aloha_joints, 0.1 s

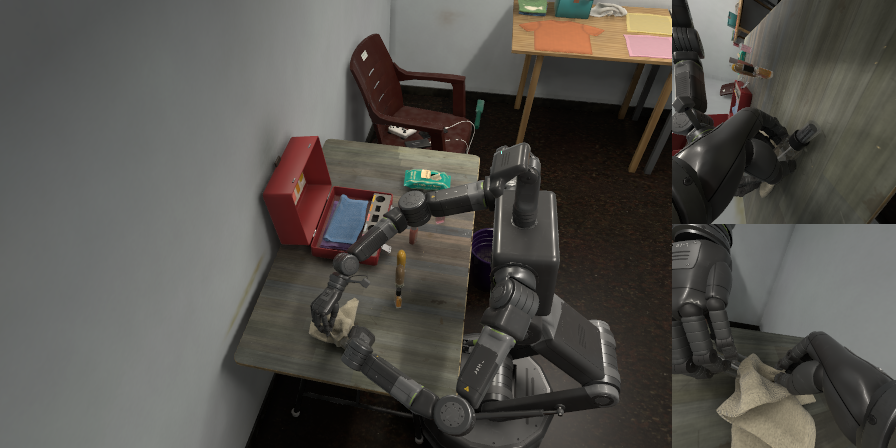R joints 77 -2 -91 50 112 -27 -26, 569 201 761, -7 39 -92, 51 81 30, 0, tips 15 40 125, 23 54 127, 3 50 126, -12 47 122, -28 49 109. L joints 39 58 -40 98 -79 64 78, 468 246 752, 43 -17 -89, 36 93 0, 27, tips 14 -25 124, 22 -66 125, 4 -69 125, -13 -66 122, -27 -64 109. Torso joints 214. Base. Camera 248 1167 2257, 19 -68 -71, -97 -23 -4
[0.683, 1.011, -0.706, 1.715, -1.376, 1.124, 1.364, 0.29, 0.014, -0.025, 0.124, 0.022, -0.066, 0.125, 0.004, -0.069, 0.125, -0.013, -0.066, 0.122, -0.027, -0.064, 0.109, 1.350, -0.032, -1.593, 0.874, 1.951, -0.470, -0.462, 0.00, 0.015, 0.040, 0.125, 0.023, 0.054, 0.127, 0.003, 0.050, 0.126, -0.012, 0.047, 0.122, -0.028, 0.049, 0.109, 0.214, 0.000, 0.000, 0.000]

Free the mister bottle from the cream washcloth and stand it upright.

[0.669, 1.027, -0.703, 1.727, -1.375, 1.117, 1.375, 0.13, 0.029, -0.068, 0.103, 0.020, -0.044, 0.117, 0.005, -0.052, 0.117, -0.012, -0.060, 0.120, -0.027, -0.065, 0.109, 1.350, -0.028, -1.581, 0.851, 1.953, -0.478, -0.486, 0.00, 0.021, 0.085, 0.097, 0.018, 0.023, 0.111, 0.005, 0.036, 0.118, -0.012, 0.047, 0.122, -0.028, 0.048, 0.109, 0.214, 0.000, 0.000, 0.000]
